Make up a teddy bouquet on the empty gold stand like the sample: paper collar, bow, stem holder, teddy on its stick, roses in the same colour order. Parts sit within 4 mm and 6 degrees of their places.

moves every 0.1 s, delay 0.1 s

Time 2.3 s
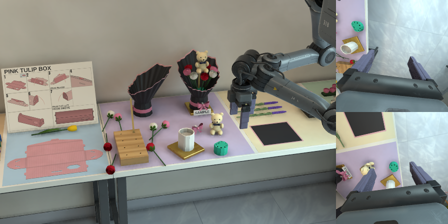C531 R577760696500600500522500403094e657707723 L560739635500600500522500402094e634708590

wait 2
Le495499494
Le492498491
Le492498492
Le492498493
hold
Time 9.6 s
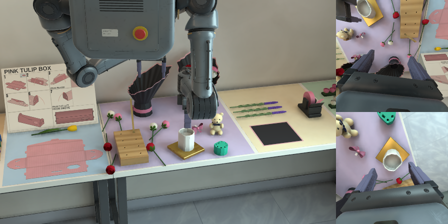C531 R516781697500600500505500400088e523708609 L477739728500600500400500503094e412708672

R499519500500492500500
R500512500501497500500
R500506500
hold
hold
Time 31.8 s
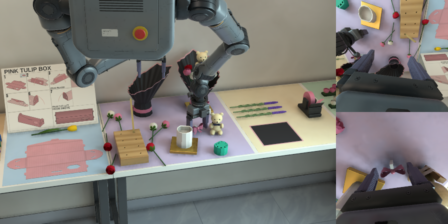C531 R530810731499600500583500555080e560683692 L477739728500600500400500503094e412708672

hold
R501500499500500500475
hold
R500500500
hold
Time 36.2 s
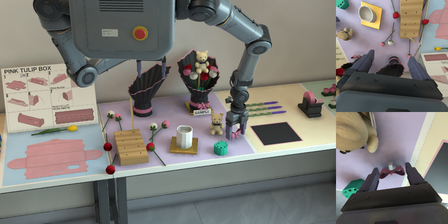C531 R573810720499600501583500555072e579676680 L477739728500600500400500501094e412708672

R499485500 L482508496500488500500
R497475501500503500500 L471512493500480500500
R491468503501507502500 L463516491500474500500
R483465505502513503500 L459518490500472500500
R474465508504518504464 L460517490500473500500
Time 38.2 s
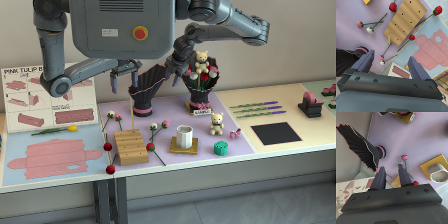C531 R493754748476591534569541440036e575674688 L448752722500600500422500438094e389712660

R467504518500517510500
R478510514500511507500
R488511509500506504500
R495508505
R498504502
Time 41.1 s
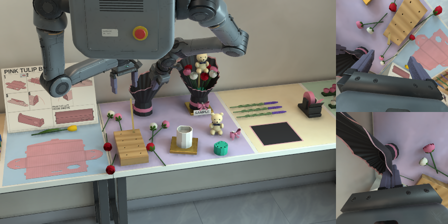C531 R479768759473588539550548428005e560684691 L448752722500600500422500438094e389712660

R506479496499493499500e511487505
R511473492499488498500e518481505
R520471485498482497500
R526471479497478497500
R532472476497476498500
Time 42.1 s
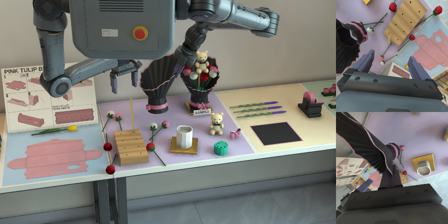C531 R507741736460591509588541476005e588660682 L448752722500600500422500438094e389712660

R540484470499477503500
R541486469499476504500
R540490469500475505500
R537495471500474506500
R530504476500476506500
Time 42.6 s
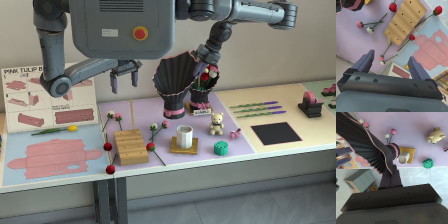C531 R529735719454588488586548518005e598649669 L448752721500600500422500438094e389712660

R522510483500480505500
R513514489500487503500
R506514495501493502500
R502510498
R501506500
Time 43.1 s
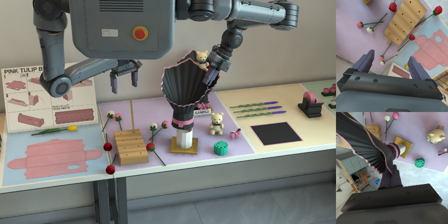C531 R536741713452585478577552536005e598650668 L448752722500600500422500438094e389712660

hold
hold
hold
R501499499501498500500
R501499499502496500500
R502502499503495500500
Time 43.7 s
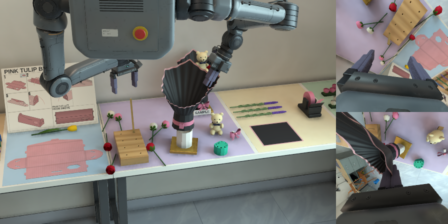C531 R536742713453586478576551539005e598650668 L448752722500600500422500438094e389712660

R502508500503495499500
R502518500502497499500
R500527500
R500532500
R500532500
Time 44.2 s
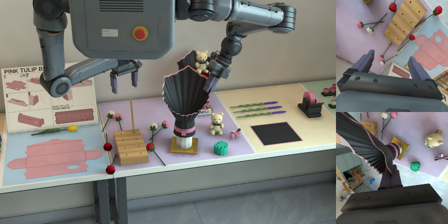C531 R537753713455587479575550544005e596655671 L448752722500600500422500438094e389712660

R500530500e492512509
R500527500
R500519500
R500512500
hold
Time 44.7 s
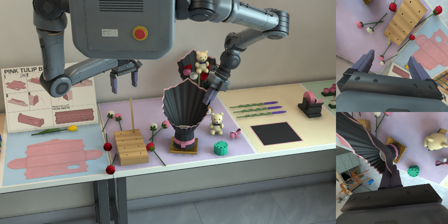C531 R537765713455587479575549544005e592660674 L448752722500600500422500438094e389712660

R500502500
hold
hold
R499500500
hold
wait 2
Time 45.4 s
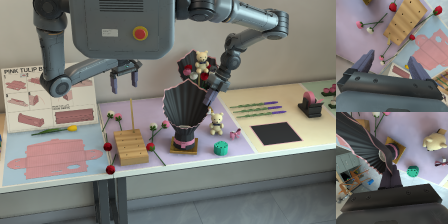C531 R537765713455587479575549544005e592660674 L448752722500600500422500438094e389712660

R500500500500500500525
hold
hold
hold
hold
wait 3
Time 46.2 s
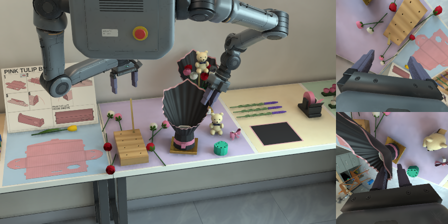C531 R537765713455587479575549544030e592660674 L448752722500600500422500438094e389712660

R501498500
R503494501
R507488502501500500500
R513483501502500501500
R519485498505501502540
R526496492510502502540
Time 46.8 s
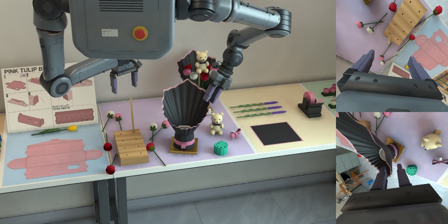C531 R541760714454587481574549546030e596655669 L448752722500600500422500438094e389712660

R532508488514503502540
R537519490517503502540
R541527496519503501531
R542533502519504498500
R541536505519504496500
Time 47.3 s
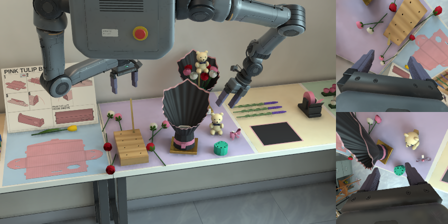C531 R561768709452587510576535554081e602650653 L448752722500600500422500438094e389712660

R537539506519503495500
R530542506518503494500
R519544507516504492500
R509542507513504492500
R500535507509502494500
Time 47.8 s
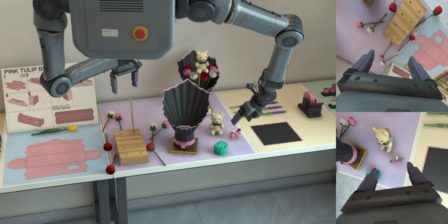C531 R577790713464584540582508557080e597664652 L448752722500600500422500438094e389712660

R497526506505501496500
R497515505503501498500
R498507503
hold
R499501501
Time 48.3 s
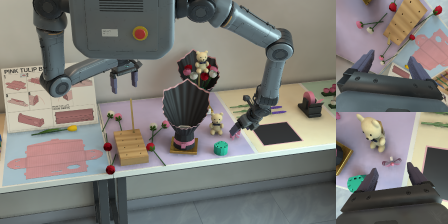C531 R576800715469583547583500556080e593671653 L448752722500600500422500438094e389712660

hold
hold
hold
R498503503
R495508507
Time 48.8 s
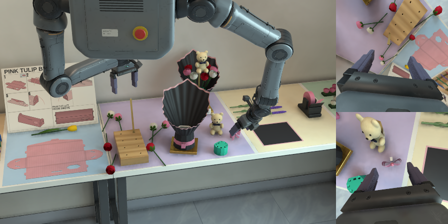C531 R576801716469583547583500556080e592672654 L448752721500600500422500438094e389712660

R492516512
R491522513
R492519510
R495512506
R499505503
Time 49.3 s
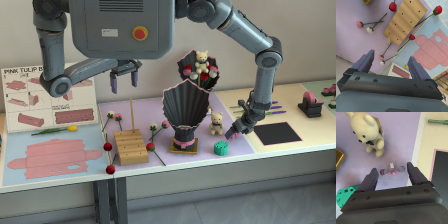C531 R572810721469583547583500556080e585682658 L448752722500600500422500438094e389712660

hold
hold
R500500500499500500475
hold
hold
hold
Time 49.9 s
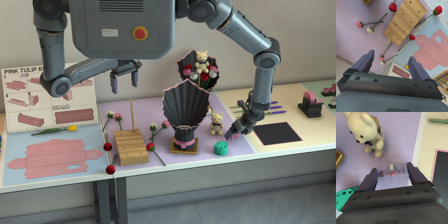C531 R572810722469583546583500556080e584682659 L448752722500600500422500438094e389712660

hold
hold
hold
hold
R500501500500499500495
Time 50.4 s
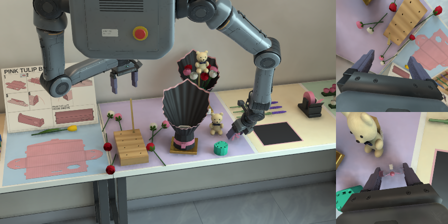C531 R572810722469583546583500556060e585682659 L448752722500600500422500438094e389712660

hold
R500501500500500500500
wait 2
R499495499500501500500
R498488498500502500500
R494480493499504500500
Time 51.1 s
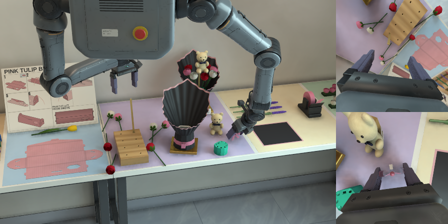C531 R571808721469583546583500555060e587679658 L448752722500600500422500438094e389712660

R489475487498507501500
R481475479498510501500
R473479473498512501500
R466485468499512500500
R462489466500511499500
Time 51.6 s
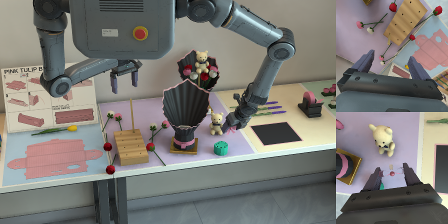C531 R561796711477584548592503540060e595668649 L448752722500600500422500438094e389712660

R461494465500510498500e499504491
R461497465501508497500
R460499466501507496500
R459501466501508496500
R457502469502509497500
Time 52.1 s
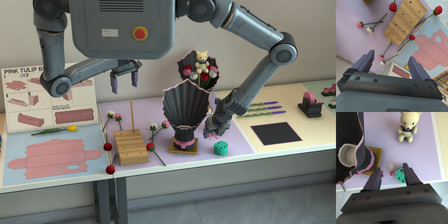C531 R539793692490585552597497524060e591676643 L448752722500600500422500438094e389712660

R456501471502510498500
R457499476501512500500
R461497484502514502500
R469497497502515503500
R478498508501513503500
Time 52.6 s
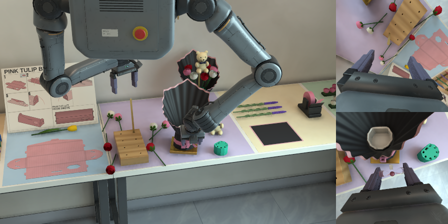C531 R516793679502584555600497501060e576693636 L448752722500600500422500438094e389712660

R489500517501508503500
R497503518501504502500
R501503513
R500501507
hold
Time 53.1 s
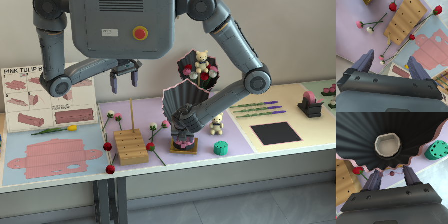C531 R512793686506583555599500489060e573696637 L448752722500600500422500438094e389712660

hold
hold
R500502501
R500504502
R499508502
R499512501500499500500
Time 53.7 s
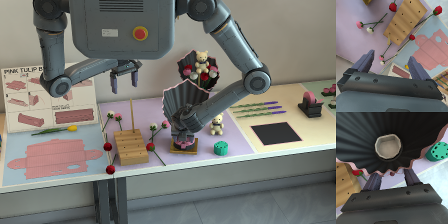C531 R512795687506583556599500490060e572696638 L448752722500600500422500438094e389712660

R500514500
R501513500
R500509501
R500505501
hold
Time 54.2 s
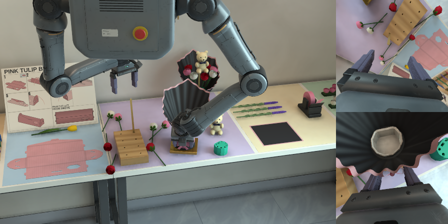C531 R512801687505583556600500490060e570698638 L448752721500600500422500438094e389712660

R500501501
hold
hold
R500500501500500500512
hold
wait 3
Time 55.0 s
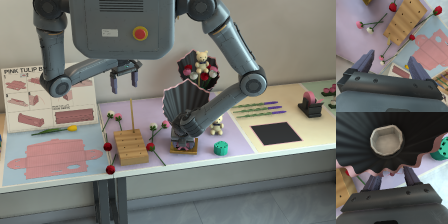C531 R512801688505583555600500490070e570698638 L448752721500600500422500438094e389712660

hold
R500499498
R500495496
R500491492500501501500
R500486485499503503500
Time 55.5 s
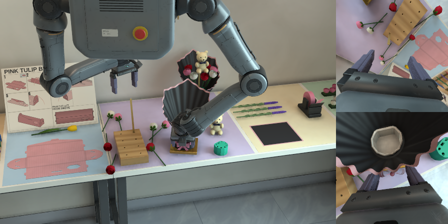C531 R512799686505583555599501490072e571697637 L448752722500600500422500438094e389712660

R500482478497506506500
R503484471493512512500
R505489466490518518506e525476491
R510493467487522521500
R514495472485526522500
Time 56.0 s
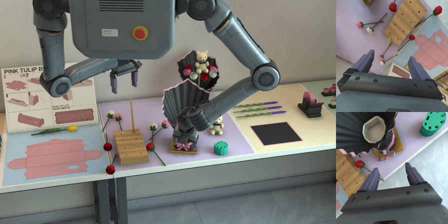C531 R514792670495590542590522462072e582687632 L448752721500600500422500438094e389712659

R520495479484528521500
R524494487484528518500
R530493497483528515500
R534493505483529513500
R539493514483530510500
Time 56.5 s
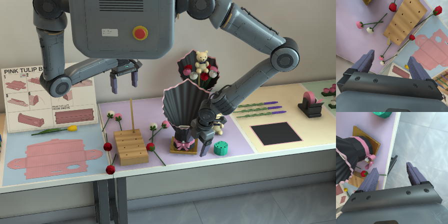C531 R529788664482596521546527416078e596668634 L448752722500600500422500438094e389712659

R541493521484530507500
R541494529485530504500
R539496534486529500500
R533500538489527496500
R526505539491526493500
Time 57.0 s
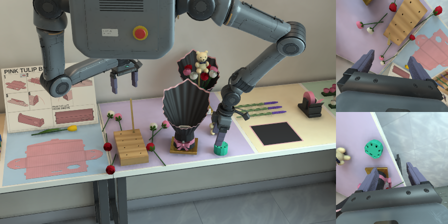C531 R550786680484599505492504400078e599661642 L448752722500600500422500438094e389712660

R514512533493522491500
R505517527495517489500
R500520517497511492500
R498519508499506495500
R500513501
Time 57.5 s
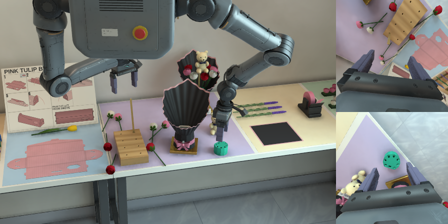C531 R554795693499600499464499407078e591675648 L448751722500600500422500438094e389712660

R500506500
R500502501
hold
hold
hold
R500507499
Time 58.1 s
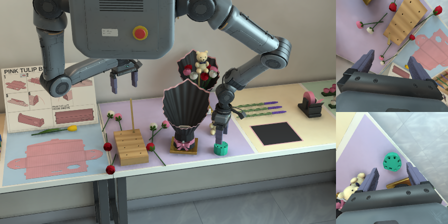C531 R554796693500600500464500407078e590677648 L448752722500600500422500438094e389712660

R500515499
R499520499
R500521500
R500517500
R500510500
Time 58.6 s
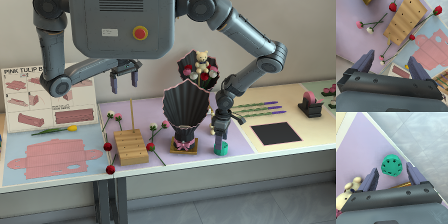C531 R554805693500600500464500407078e586682649 L448752722500600500422500438094e389712660

R500504500
hold
hold
R500500500500500500474
hold
hold
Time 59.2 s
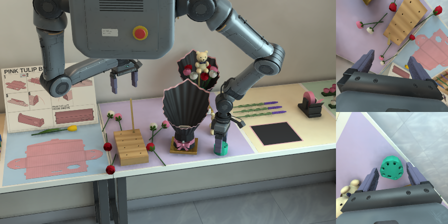C531 R554807692500600500464500407078e585683649 L448752722500600500422500438094e389712660

hold
hold
hold
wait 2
R500494499500500500504e505494502
R500486497500501501500
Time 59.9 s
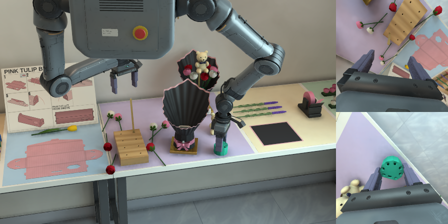C531 R554807692500600500464500407059e586682650 L448752722500600500422500438094e389712660

R500477490497502503500
R498470481495504505500
R494464474493507507500
R488460470491509508500
R482458473491511507500
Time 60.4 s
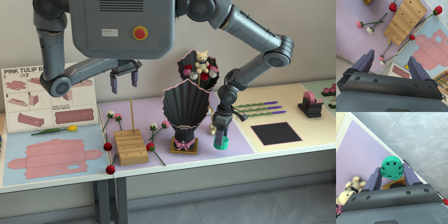C531 R552791683491599492457489410059e595670645 L448752722500600500422500438094e389712660

R476458479491513506500
R470460488493514503500
R466462497494515501500
R462467506496517498500
R459473516498518495500
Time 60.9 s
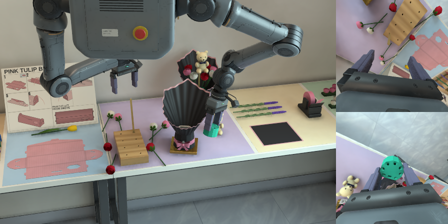C531 R536769676481597483436475427059e597665646 L448752721500600500422500438094e389712660

R459483527501518493500e478533525
R462494536504519491500e473533537
R469507539506517490500e471526545
R477518539507514490500e470519544
R487526532506511492500e474516529
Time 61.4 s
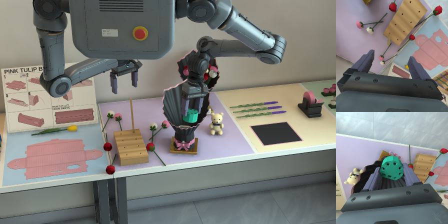C531 R517765693493600494413491451059e583680666 L448752722500600500422500438094e389712660

R493530523504507494500e480515513
R498528512502503497500
R500523506501501499500
R501514502
R500506501
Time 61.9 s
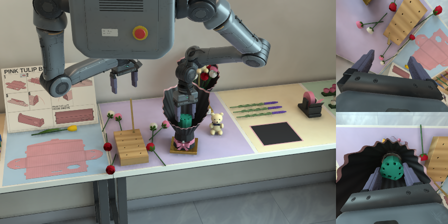C531 R514779703500600499409500460059e576686670 L448752722500600500422500438094e389712660

R500502500
hold
hold
hold
R500504500
R500508500
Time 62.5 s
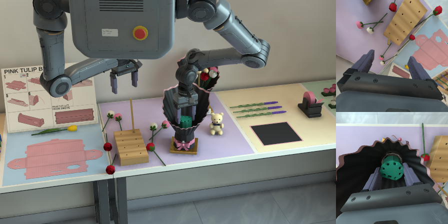C531 R514780703500600500409500460059e576686669 L448752722500600500422500438094e389712660

R499511499
R500513500
R500513500
R500513500
R500509500
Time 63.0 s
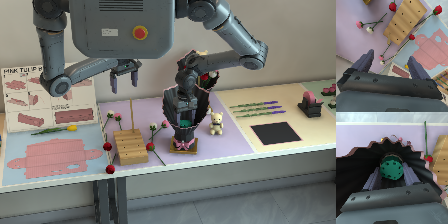C531 R514787703500600499409500459059e574688668 L448752722500600500422500438094e389712660

R500505500
hold
hold
R500501500500500500510
R500501500500500500505
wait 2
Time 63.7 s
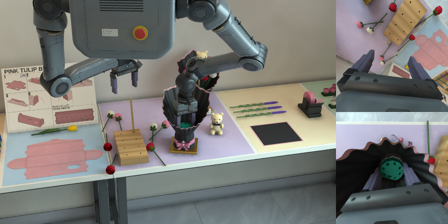C531 R514789703500600500409500460060e574689668 L448752722500600500422500438094e389712660

R500499500 L499500499
R500494500 L494500496
R500487500 L488500493
R498478499499499500500 L479500488
R496470499499498501500 L472500482
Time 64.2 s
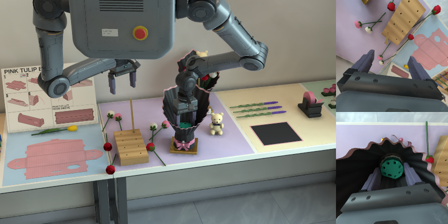C531 R514785702500600499409500459064e575687669 L444751719500600500422500438094e384712656

R487465497499496503500 L466500479
R479464494498493505466e501490516 L463500477
R469464494497488508500e499484528 L462500476
R463464496497483509500e495481535 L462500476
R460468501498478509500e489480540 L463501477
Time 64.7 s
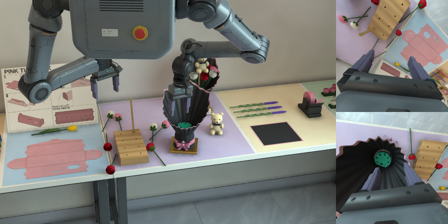C531 R503765701491599496416490446054e575680680 L425751707500600500422501438094e369709639

R459472506500474508500e483478544 L465501479
R461476512502471506500e475476547 L471500482
R462481517504468504500e468473548 L478500486
R461488520505466501500e458472548 L486500492
R461493522506466498500e447473545 L493500496
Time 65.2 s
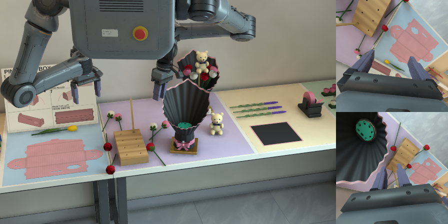C531 R481752706484598492458486410030e560667706 L409752697500600500422501438094e363704626

R458497521507467495500e436474540
R458501518507469492500e427475533
R461506515507474491500e429482521
R467511511506480492500e436488511
R478515505503487494500e453490505
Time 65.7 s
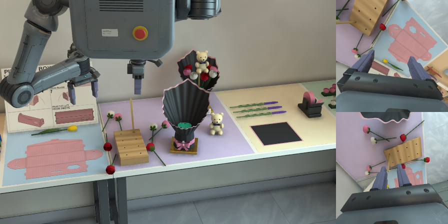C531 R459753717500600498513499401030e523655721 L407751697500600500422500438094e362704625

R489515503502494497500 L500500500
R496510501501498499500
R500506500
hold
R500501500
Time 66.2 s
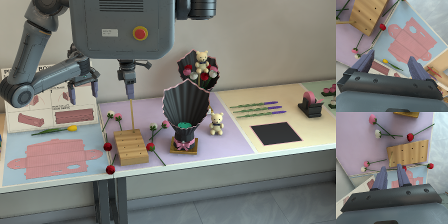C531 R454759718504600501523500403030e516655721 L407752697500600500422500438094e363704625

hold
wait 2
R501503499
R502508498
R502517499
R501525500
